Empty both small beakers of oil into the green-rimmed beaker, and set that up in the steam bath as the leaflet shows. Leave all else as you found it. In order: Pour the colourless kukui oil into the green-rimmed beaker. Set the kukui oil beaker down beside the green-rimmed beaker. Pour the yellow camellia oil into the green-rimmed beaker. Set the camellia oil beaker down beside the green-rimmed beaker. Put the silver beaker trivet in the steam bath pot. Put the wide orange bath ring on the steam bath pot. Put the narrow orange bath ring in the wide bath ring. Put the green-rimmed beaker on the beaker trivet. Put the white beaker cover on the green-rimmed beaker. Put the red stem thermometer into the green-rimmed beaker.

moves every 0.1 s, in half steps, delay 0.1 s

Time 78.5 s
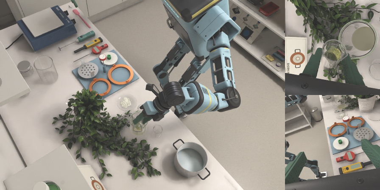C557 R433717534551544426416508447110e455737614 L502745376442580484573560533040e598739404

L492506503476526504500
L494506504474526506500
L495506506475526508500
L495504506475524510500
L495506508475522510500
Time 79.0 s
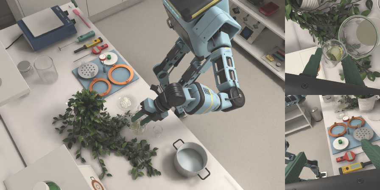C557 R433717534551544426416508447110e455737614 L500747377434573482574567499040e603740405

L497504508475522512500
L497506508473520514500
L499504508473518514500
L501504508473518516500
L501500508473516518500e543496510
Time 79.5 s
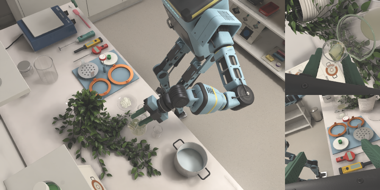C557 R433717534551544426416508447110e455737614 L499748379422559479563571468040e612738407

L503498510472514520500e537504513
L505498512472512520500
L505496510472510520500
L505496510474510522500
L505496510474508522500
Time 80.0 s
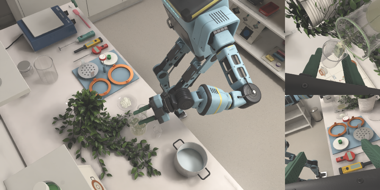C557 R433717534551544426416508447110e455737614 L500747382410538476544568442040e622741411

L507498507476506520500
L506498505481504516500
L504498504487502513500
L502500504493502509500
L500500502496500502500
